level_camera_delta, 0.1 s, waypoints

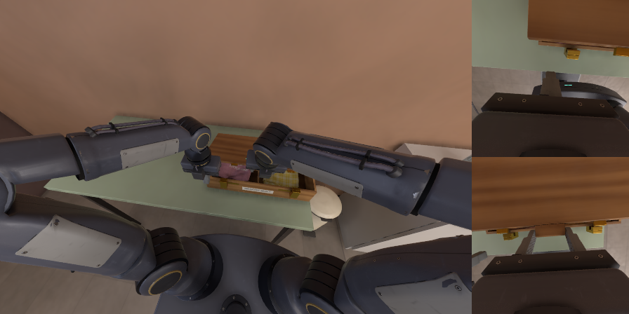R 92 451 300, 5 94 33, 99 0 -15, 60. L -104 489 282, 0 100 0, 99 0 -16, 0. Base. Camera 651, 0 78 62, 100 0 0

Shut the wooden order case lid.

R500520490506500499496 L499500500 B500500500
